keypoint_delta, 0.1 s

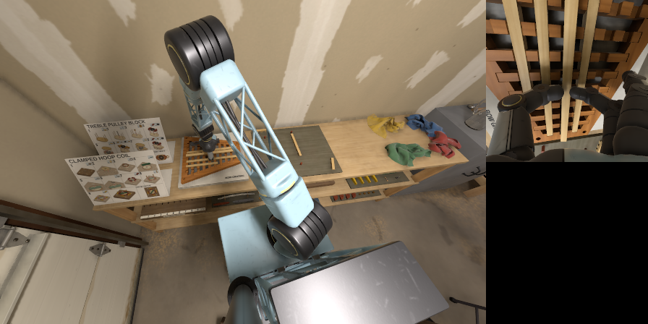R -203 858 624, -2 99 17, -14 -17 98, 9, tips 0 -18 158, 30 105 171, 0 14 160, -30 111 168. Base. Head -16 57. Camera 930, 0 84 54, 100 0 0

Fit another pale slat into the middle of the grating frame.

R500504500498499508501502492t500502499i500501499m500497499r500503498 B500500500
